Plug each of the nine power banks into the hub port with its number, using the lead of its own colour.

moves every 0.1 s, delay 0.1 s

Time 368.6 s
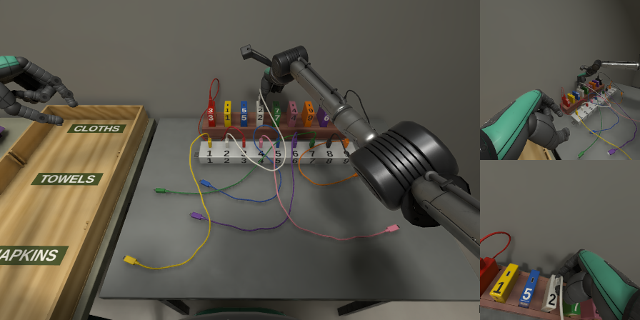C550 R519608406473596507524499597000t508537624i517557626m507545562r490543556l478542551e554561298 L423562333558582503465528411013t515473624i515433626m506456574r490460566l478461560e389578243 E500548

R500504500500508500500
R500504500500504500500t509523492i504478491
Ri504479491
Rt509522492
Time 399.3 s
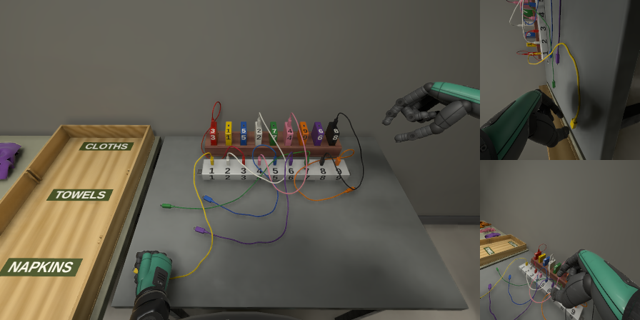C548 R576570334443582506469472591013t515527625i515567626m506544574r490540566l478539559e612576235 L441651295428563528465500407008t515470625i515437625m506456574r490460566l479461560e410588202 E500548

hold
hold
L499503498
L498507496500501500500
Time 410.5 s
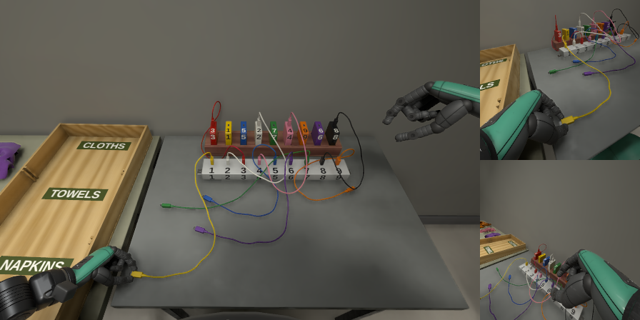C548 R576570334443582506469472591013t515527625i515567626m506544574r490540566l478539559e612576235 L431656294550586493488499401001t516465624i516441625m506456572r491460564l479461558e373550230 E500548

L500499499m500500497
L501492499m500500497r500500497l500500498
L501486499m500500497l500500498
L502484500t501488497i502512496m500500497r499500497l500500498
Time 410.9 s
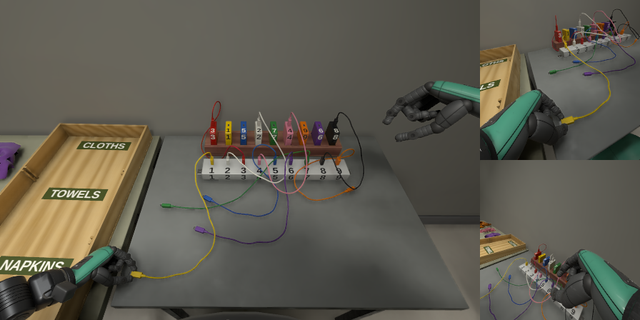C548 R576570334443582506469472591013t515527625i515567626m506544574r490540566l478539559e612576235 L431654294550586494489499401001t515464624i516441625m506456568r491460560l479460554e372547229 E500548

L502487500t501493498i501508497m500500497l500499498
R500500500 Lm500500497r500499498l500499498
Lm500499498
Li501507498m500499498r500498499l500499499
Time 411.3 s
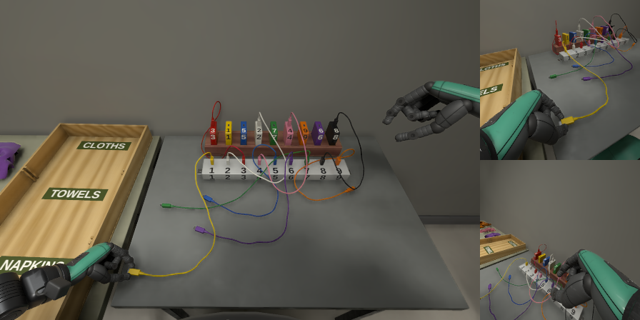C548 R576570334443582506469472591013t515527625i515567626m506544574r490540566l478539559e612576235 L431650294550587494489499401002t515465624i516441625m506456564r490460557l478459552e372545229 E500548

hold
L500496502t501489497i501510497
L501489506r499499499
L503481516i502511497
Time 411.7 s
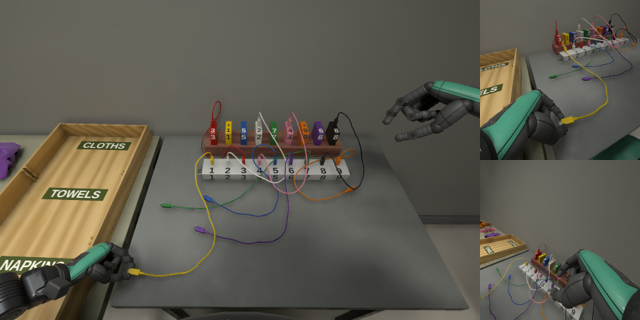C548 R576570334443582506469472591013t515527625i515567626m506544574r490540566l478539559e612576235 L431649295550587494489499401002t515465624i516440625m506455563r490458556l478458551e372545229 E500548

L505475529i502511496
L506474534500500501500
L505480528501500502500
L504485519501500502500
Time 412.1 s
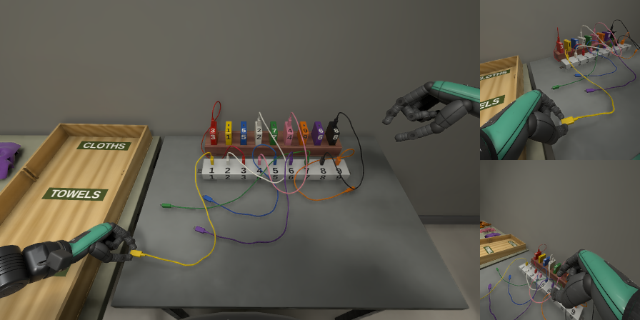C548 R576570334443582506469472591013t515527625i515567626m506544574r490540566l478539559e612576235 L433639306549587494489499401002t515465624i516441625m506455563r490458556l478458551e371538237 E500548

L503487516501499502500
L502487516501499503500e500499504
Re499501500 L506481521501499504500e500504500
L512472527501499505500e502512497
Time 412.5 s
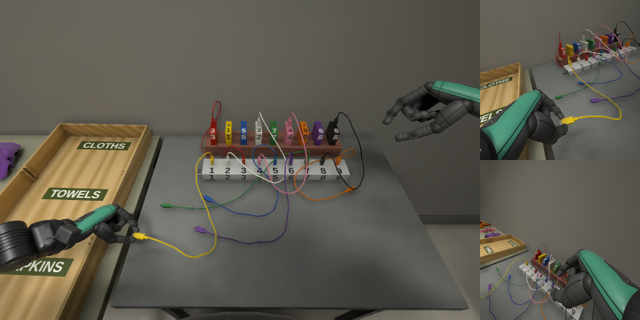C548 R576570334443582506469472591013t515527625i515567626m506544574r490540566l478539559e612576235 L434634312546589495489500401002t515465624i516441625m506455563r490458556l478458551e371537239 E500548

L518459532502499507500e502517495
L523452531502499508500e503523497
L521452526502498509500t502487496i502512496r500499500e505527501
L519455522502498509500t502489497i501511497
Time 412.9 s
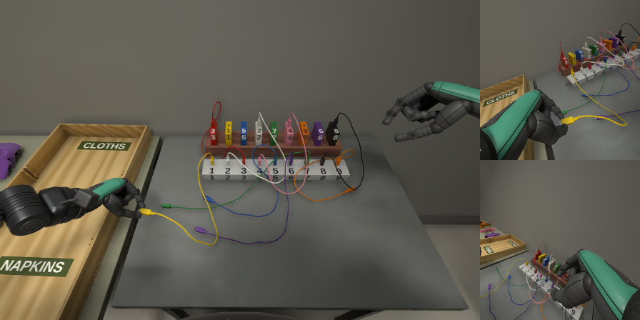C548 R576570334443582506469472591013t515527625i515567626m506544574r490540566l478539559e612576235 L442619324537593498491501400002t515465624i516441625m506455563r490458556l478458551e372547238 E500548

L519454522503498508500
L519455522503498508500
L519455522502498508500
L519455522502498509500
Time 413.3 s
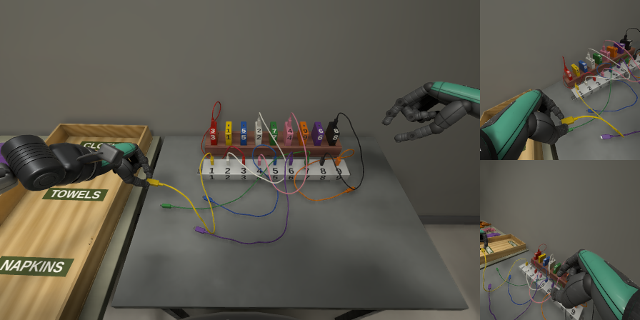C548 R576570334443582506469472591013t515527625i515567626m506544574r490540566l478539559e612576235 L450600333526597502493504400002t516465624i516441626m506455563r490457556l478458551e378561247 E500548

L519455522502497509500
L519455521502497508500
L519454520502498508500e526502552
L519455520502499508500e526491552
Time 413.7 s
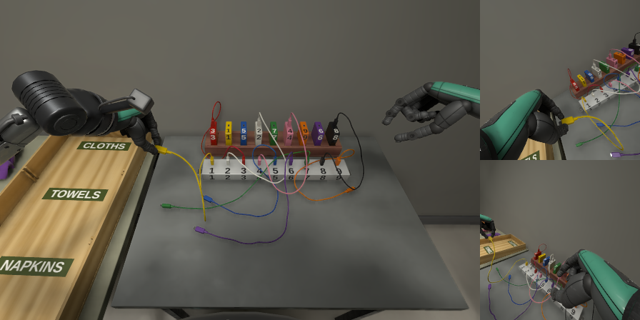C548 R576570334443582506469472591013t515527625i515567626m506544574r490540566l478539559e612576235 L457584341516599505495506400002t516465624i516441626m506455563r490457556l478458551e386567261 E500548

L516462518502499507500e524488544
L512473515501499505500e519490531
L507485509
L502493504
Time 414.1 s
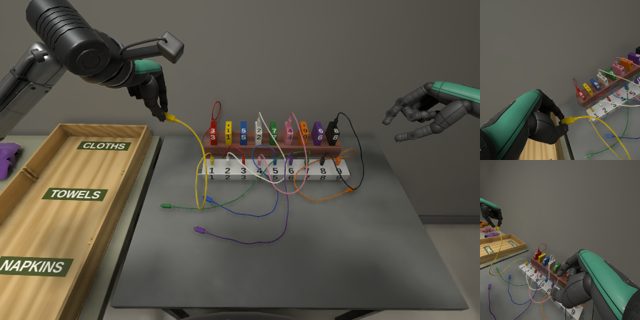C548 R576570334443582506469472591013t515527625i515567626m506544574r490540566l478539559e612576235 L464568348505600507495507400002t516465624i516441626m506455563r490457556l478458551e397563280 E500548

L499498500501499500500
hold
hold
hold
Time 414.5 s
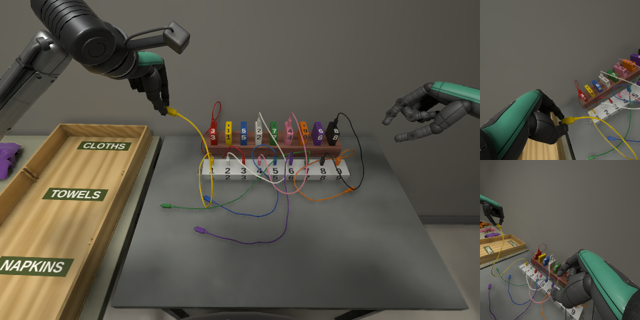C548 R576570334443582506469472591013t515527625i515567626m506544574r490540566l478539559e612576235 L464567349504600508496508400002t516465624i516441626m506455563r490457556l478458551e397563281 E500548

hold
R500501500 L500502500
R500505500e499508502 L500506500e503510501
R500512500499499500500e498516504 L500513500e504519502
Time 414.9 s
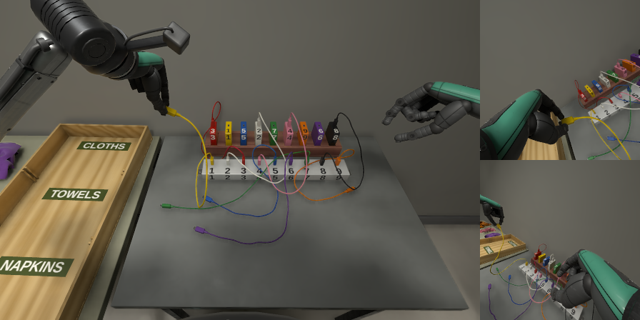C548 R576570334443582506469472591013t515527625i515567626m506544574r490540566l478539559e612576235 L464567349505600508496508400002t516465624i516441626m506455563r490457556l478458551e397563280 E500548

R500520500e498524504 L500520500499500500500e505528503
R500524501e497527502 L500524501e504530502
R500528501e496529500 L500528501e503531500
R500525500e497527501 L500525500e502529501
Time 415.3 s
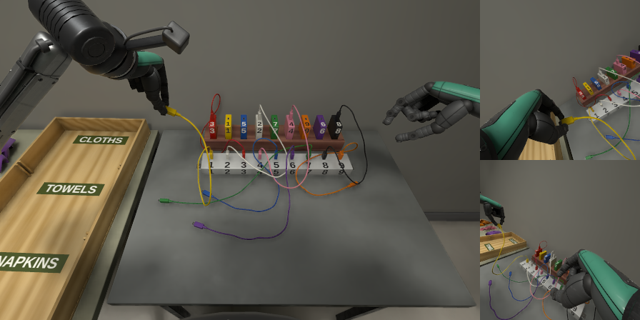C549 R576571333443582505469473591013t515527625i515567626m506544574r490540566l478539559e610579235 L464568348505600507496507400002t516465624i516441626m506455563r490457556l478458551e399568279 E500548

R500522499e498525501 L500522500e502527503
R499520500e499524502 L500520500e502526504
R499521500e499524502 L500521500e502526504
R500521500e499525502 L500522500e502527504
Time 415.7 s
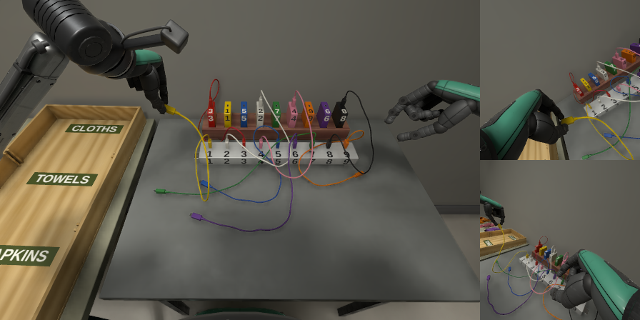C550 R576571331443582505469473591013t515527625i515567626m506544574r490540566l478539559e610579233 L464568346505600507496507400002t516465624i516441626m506455563r490457556l478458551e400568278 E500548

R500523500e498526502 L500523500e502528504
R500522500e498525502 L500522500e502527504
R500521500e499524502 L500521500e502526505
R500521500e499525502 L500522500e502527505
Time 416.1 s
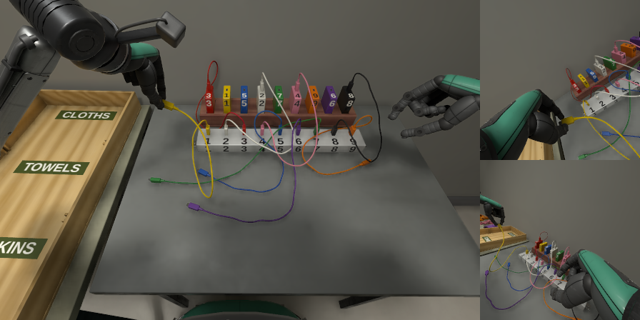C552 R576571328443582505469473591013t515527625i515567626m506544574r490540566l478539559e609579231 L464567343505600507496507400002t516465624i516441626m506455563r490457556l478458551e400569276 E500548

R500522500e498526502 L500522500499501500500e503528505
R500521500e498525502 L500521500e503527505
R500518500e498524503 L501518499500500500500e503526506
R500515499e499524504 L500515499e503525508
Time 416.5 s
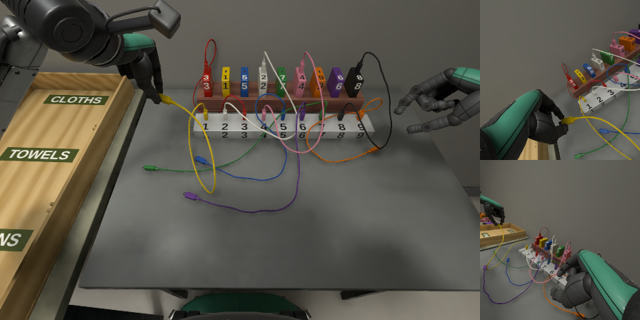C554 R576569324443582505469473591013t515527625i515567626m506544574r490540566l478539559e608579228 L464566339505600506495507400002t516465624i516441626m506455563r490457556l478458551e401570274 E500548

R500509499e500520505 L500509499e504521509
L500503499501500500500e504512506
Le502504501
hold
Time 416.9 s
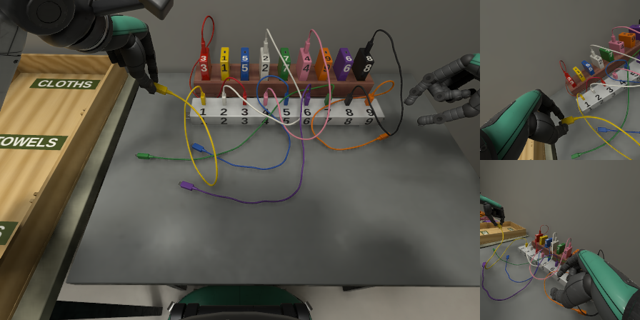C556 R576565320443582505469473591013t515527625i515567626m506544574r490540566l478539559e608578226 L464562335505600507496508400002t516465624i516441626m506455563r490457556l478458551e403570274 E500548

hold
hold
L500501501
L501500502
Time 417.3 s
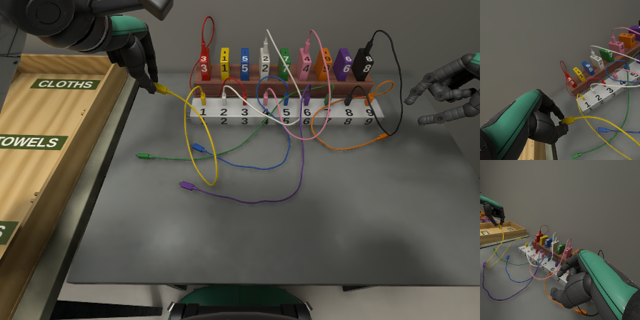C555 R576565320443582505469473591013t515527625i515567626m506544574r490540566l478539559e608578227 L464562335505600508496508400002t516465624i516441626m506455563r490457556l478458551e403570274 E500548

L505499505500500502500
L511498511501499505500
L521497521502498508500
L529495530503498511500
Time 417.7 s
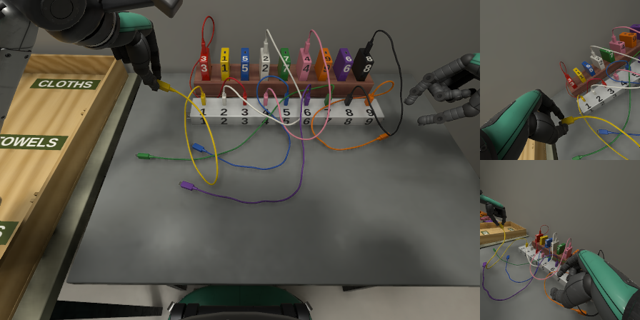C555 R576565321443582505469473591013t515527625i515567626m506544574r490540566l478539559e608578227 L467561339500600509496509400002t516465624i516441626m506455563r490457556l478458551e408568280 E500548

L532494537503498512500t501488496i502513495
L530494540503498512500t502486495i503516494
L526495542503498511500t502483494i503518493
L522495544503498510500t502480493i504519492
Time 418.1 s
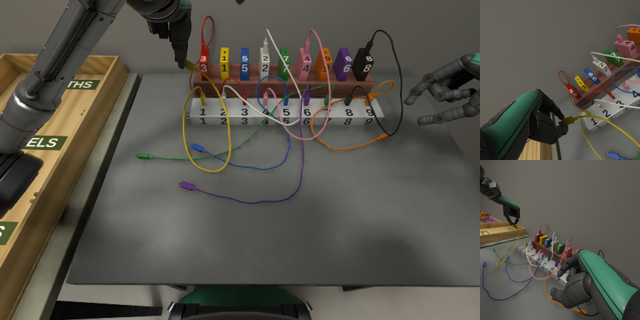C555 R576566320443582505469473591013t515527625i515567626m506544574r490540566l478539559e608578226 L478559351485598512498511401002t516465624i516441625m506455563r490457556l478458551e419562290 E500548

L518496547503499508500t502478491i504522490
L515497548502499506500t503476490i504524489
L510498549502499505500
L507499550502500504500
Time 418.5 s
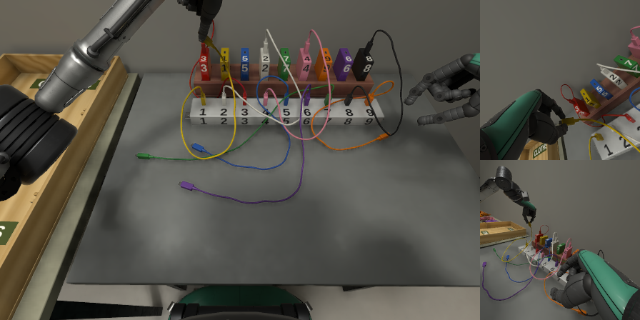C555 R576565320443582505469473591013t515527625i515567626m506544574r490540566l478539559e608578227 L486557370472595514498514401001t514464624i518442625m506455563r490457556l478458551e433553298 E500548

L505504549502500503500t505476490
L505510545502500503500
L504520535502500502500
L502528523502500501500
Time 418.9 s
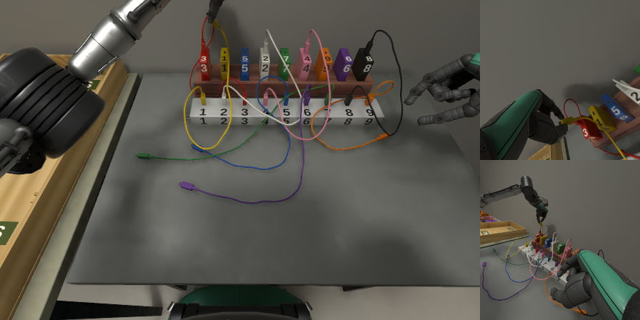C555 R576566320443582505469473591013t515527625i515567626m506544574r490540566l478539559e608578227 L489558390466593515498515401001t515464624i516442625m506455563r490457556l478458551e446544301 E500548

L500535511
L499536504501500500500e499513497
L499531501t504479492i504520492e497511497
L500521500t502487495i502513495
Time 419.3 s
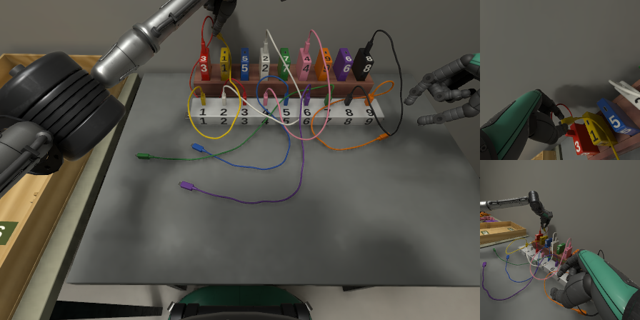C555 R576566321443582505469473591013t515527625i515567626m506544574r490540566l478539559e608578226 L489572396464592516498517401001t516464624i516442625m506455563r490457556l478458551e450547300 E500548

L500512499t502490496i501510496
Lt502490497i499511496
L500501500
hold
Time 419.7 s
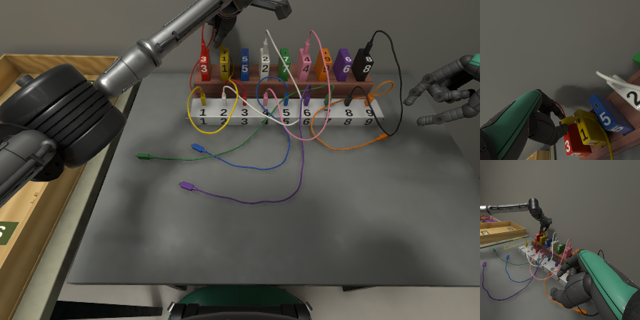C555 R576566321443582505469473591013t515527625i515567626m506544574r490540566l478539559e608579227 L489577396465592516498517401002t516465624i517441625m506455563r490457556l478458551e449549300 E500548

hold
hold
hold
hold
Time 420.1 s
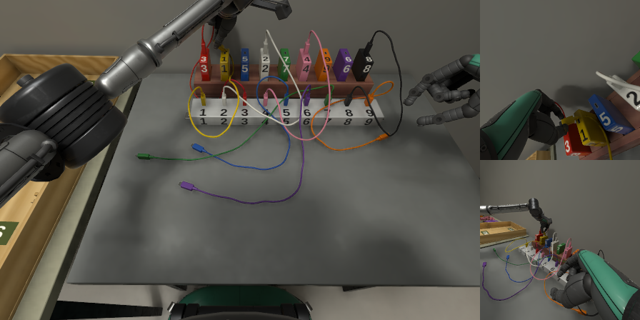C555 R576566321443582505469473591013t515527625i515567626m506544574r490540566l478539559e608579227 L490577396465592516498517401002t516465624i516441625m506455563r490457556l478458551e449549300 E500548

hold
hold
hold
L500501498501500502500
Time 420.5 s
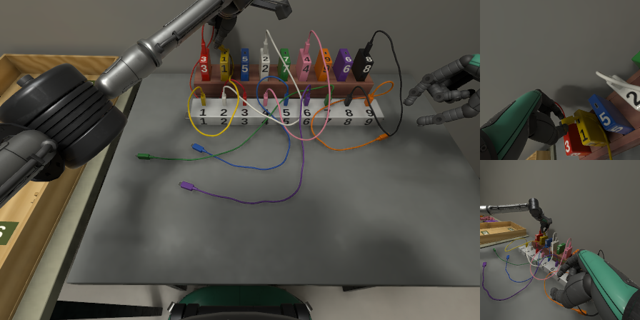C555 R576566321443582505469473591013t515527625i515567626m506544574r490540566l478539559e608579227 L490577396465592516498517401002t516465624i516441625m506455563r490457556l478458551e449549300 E500548

L501501496502499505500t503490497i501509497
L501501495503498506500t502491497i500508497
L502501495503499505500t501492498i500507498
L501503497501499503500t501491497i501508497
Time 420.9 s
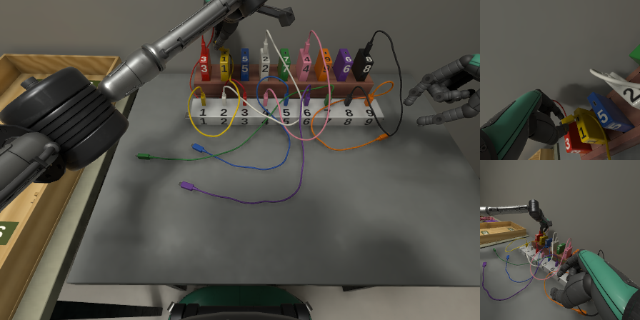C555 R576566321443582505469473591013t515527625i515567626m506544574r490540566l478539559e608579227 L490577395459589519499520402002t517465624i516441625m506455563r490457556l478458551e450549300 E500548

L500504499t500493498i501508498
L501504499i501508498m500500501
L502503498t500492498i501509497
L503500498499501499500t500494498i501508497
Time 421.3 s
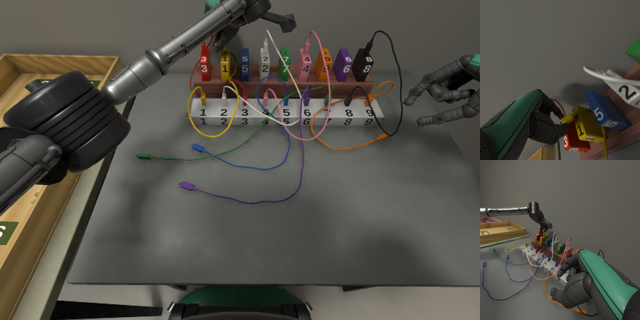C555 R576566321443582505469473591013t515527625i515567626m506544574r490540566l478539559e608579227 L490578394458589519499520402002t517465624i516440625m506455563r490457556l478458551e450550299 E500548

L504498499498502497500t500495499i501507498r500500501
L505497500497502496500i501506498m500500501r500501501l501501501
L505497501496501495500
L505497502495501495500m500500502r500501501
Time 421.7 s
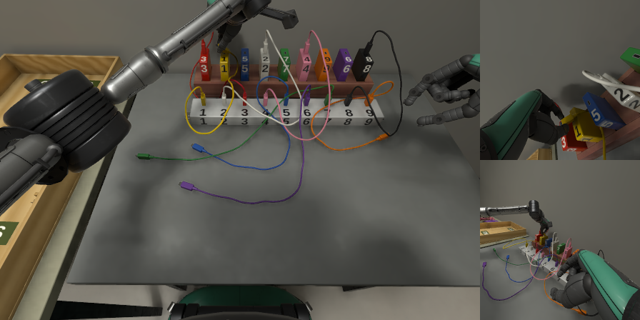C555 R576566321443582505469473591013t515527625i515567626m506544574r490540566l478539559e608579227 L492578394462591516498516401003t517466625i516441625m507455564r490458557l479459552e451549300 E500548

L505497503495501495500
L506498503494502496500
L505499503494501495500e508487503
L506499503494501495500e508485503
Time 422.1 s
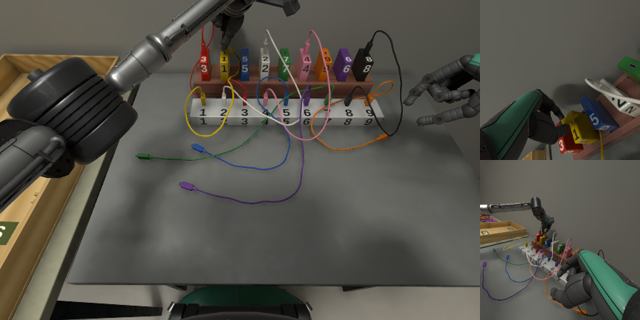C555 R576566321443582505469473591013t515527625i515567626m506544574r490540566l478539559e608578227 L494577395468594510497509400003t517466625i516441625m507455565r490458558l479459552e454547300 E500548

L504499503495501496500e508486502
L503500502497501497500e506491501
L500501501
L498503500
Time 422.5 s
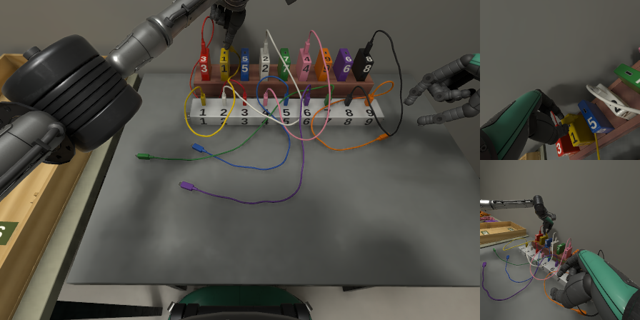C555 R576566321443582505469473591013t515527625i515567626m506544574r490540566l478539559e608579227 L496577396472596504496503400003t517466625i516441625m507455565r490458558l479459552e457541301 E500548

L498502501e497497501
Le498496501
hold
hold
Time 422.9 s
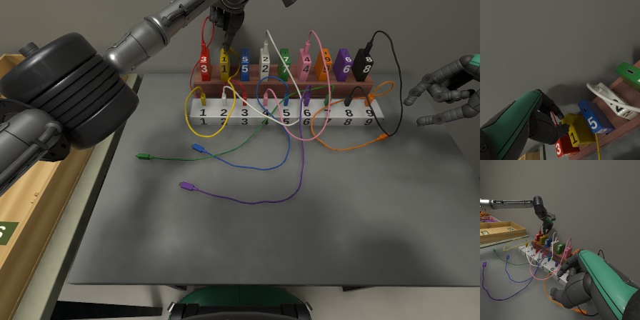C555 R576566321443582505469473591013t515527625i515567626m506544574r490540566l478539559e608579226 L495578396472596504496503400003t516466625i516441625m507455565r490458558l479459552e456541301 E500548

Lt500494498r500500501l500500501
Lt499492497i501507498
L500499500t500489496i502510497m500500499r500499500
L500498500i502511497r500499498l500499499
L499495500501500501500m500500498e496496502
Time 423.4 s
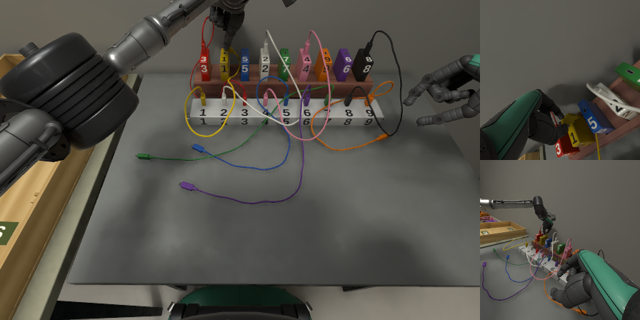C555 R576566321443582505469473591013t515527625i515567626m506544574r490540566l478539559e608579227 L495578396472596504496503400002t516465624i516440625m507455565r490458558l478459553e456541301 E500548

L496493499502501503500i501512496l500499498e490496502
L492494497504502505500
L488495496506502507500
L488498496507502507500
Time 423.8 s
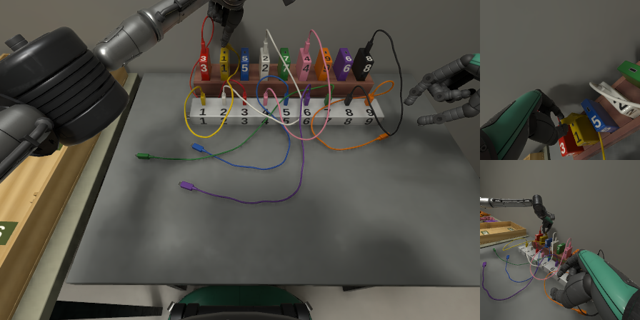C555 R576566321443582505469473591013t515527625i515567626m506544574r490540566l478539559e608578226 L493576395468594509494507400002t516465624i516441625m507455563r490457556l478458551e450541302 E500548

L490499496506502506500
hold
L498500499
hold
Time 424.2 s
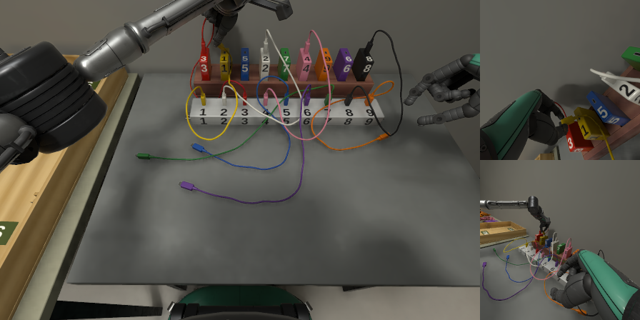C555 R576566321443582505469473591013t515527625i515567626m506544574r490540566l478539559e608578227 L490575395462591516491514401002t516465624i516441625m507455563r490457556l478458551e445543302 E500548

hold
L500499500
hold
hold
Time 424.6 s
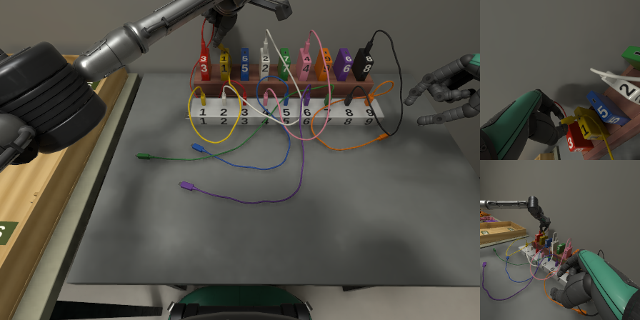C555 R576566321443582505469473591013t515527625i515567626m506544574r490540566l478539559e608578227 L490575395462591516491514401002t516465624i516441625m507455563r490457556l478458551e445543302 E500548

hold
hold
hold
hold
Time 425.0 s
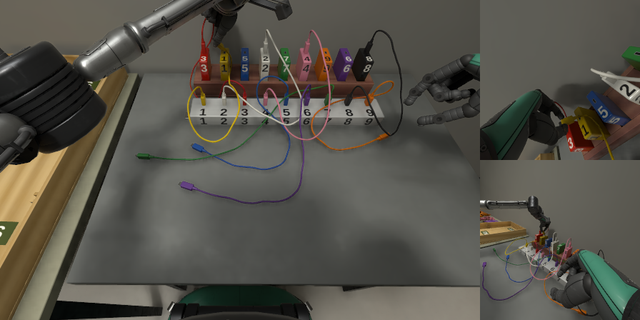C555 R576566321443582505469473591013t515527625i515567626m506544574r490540566l478539559e608578227 L490575395462591516491514401002t516465624i516441625m507455563r490457556l478458551e445543302 E500548

hold
hold
L500502499502499502500
L501503499505498504500t501491498i501509497r500499499
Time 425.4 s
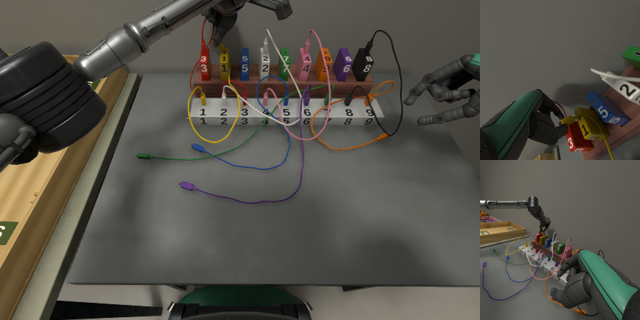C555 R576566321443582505469473591013t515527625i515567626m506544574r490540566l478539559e608578227 L490575395462591516491514401002t516465624i516441625m507455563r490457556l478458551e445543302 E500548

L502505499506497505500t501492498i501508497
L501505499505497505500
L500505499t501493498i501507498
L500504499r500501501l501500501
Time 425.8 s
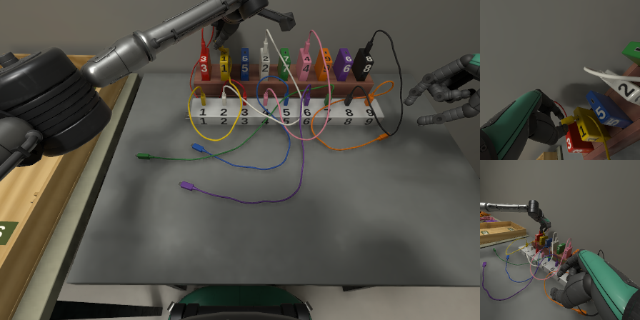C555 R576566321443582505469473591013t515527625i515567626m506544574r490540566l478539559e608578227 L490577395455587521494521402002t515465624i516441625m507455563r490457556l478458551e447544301 E500548

L501503498i501506498m500500501l501501501
L502502498t501494499
L504501498499501498500i501507498
L505499499497502496500t501492498i501509497
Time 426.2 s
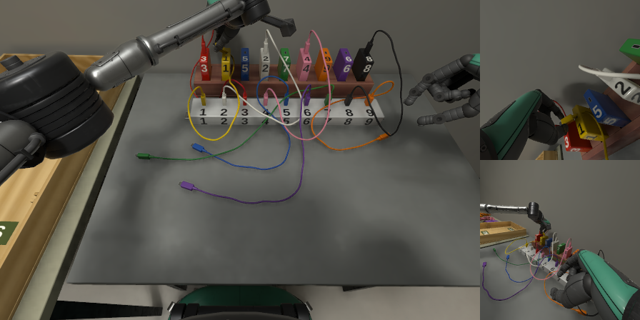C555 R576566321443582505469473591013t515527625i515567626m506544574r490540566l478539559e608578227 L490578394455587521494521402002t516465624i516440625m507455564r490458557l478459552e447545301 E500548

L505498500496502495500t502491497i502510497m500500499
L505498501495501495500t502490497i502512496
L507499502494501494500t502489496i502513495r499499499l500499499
L507499502493502494500t502488496i502514495
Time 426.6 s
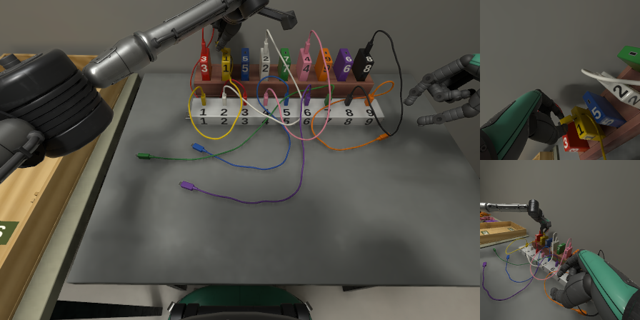C555 R576566321443582505469473591013t515527625i515567626m506544574r490540566l478539559e608578227 L492577394461591517494515401002t515465624i516440625m507455563r490458557l478459552e448544302 E500548

L507500503492502494500t503488496
L506500503492501494500
L507501503492500494500
L507502503493500495500e515487500
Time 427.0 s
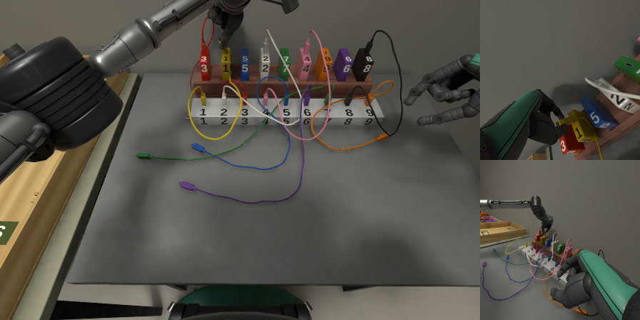C555 R576566321443582505469473591013t515527625i515567626m506544574r490540566l478539559e608578227 L494577395468594509493507400002t515465624i516441625m507455563r489457556l478458551e452541302 E500548

L504504502495501497500e508490500
L499504502e501495500
L498505501e498499500
L498505501e498499500
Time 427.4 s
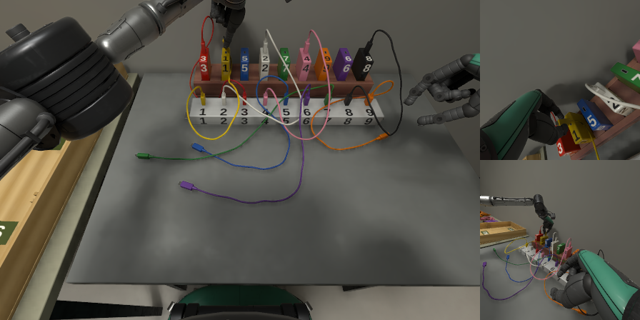C555 R576566321443582505469473591013t515527625i515567626m506544574r490540566l478539559e608578227 L496577395472596502492500400002t515465624i516441625m507455563r489457556l478458551e455537302 E500548

L499505501
hold
hold
L499501500t504485495i503515495
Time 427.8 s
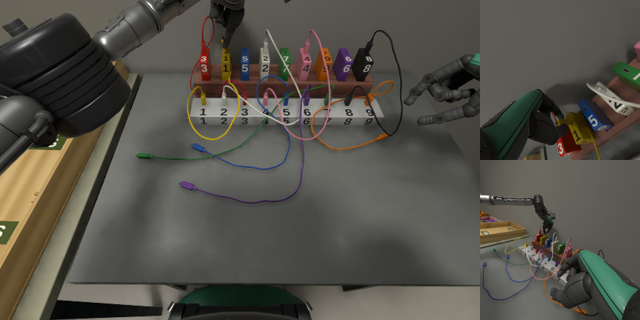C555 R576566321443582505469473591013t515527625i515567626m506544574r490540566l478539559e608578227 L495577396472596503492500400002t515465624i516441625m507455563r489457556l478458551e455536302 E500548

L499498500500500500500t505477491i504522490
L498496500503499501500t504476491i504523490e491497501
L496496499505499502500t504476490i503524489e485498502
L493496497509498503500t503483494i499518493e479502502
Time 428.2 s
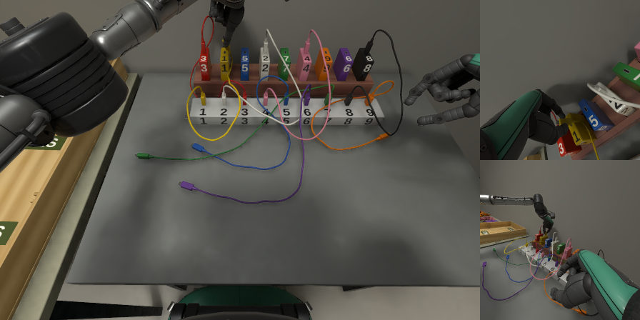C555 R576566320443582505469473591013t515527625i515567626m506544574r490540566l478539559e608578226 L495576395471596504493502400001t516464624i520441625m507455563r489457556l478458551e454536302 E500548

L491499496511497504500t503490497i499511496m500499499
L492500497511498504500
L494501498508498503500
hold
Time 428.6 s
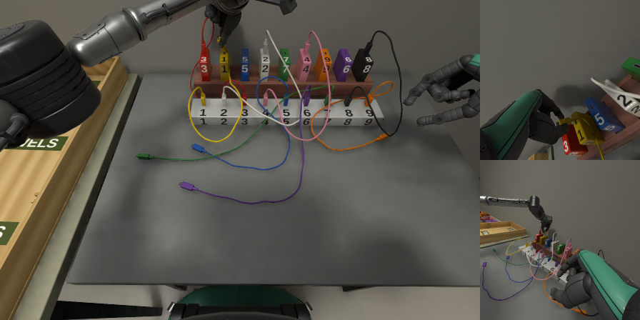C555 R576566321443582505469473591013t515527625i515567626m506544574r490540566l478539559e608579227 L492576395467593516495515401002t517465624i516441625m507455562r489457556l478458551e445538303 E500548

hold
hold
L499499499
Lt500490497i502510497
